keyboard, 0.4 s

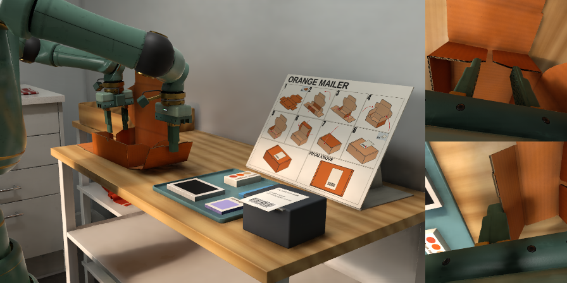R -105 299 1266, 1 100 0, -62 1 79, 0. L -313 297 1542, 4 100 3, 80 -5 59, 45. Base. Camera 375, 0 22 98, 100 0 0

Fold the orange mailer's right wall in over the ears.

R> a35 r41 w48 i5 l6 z15
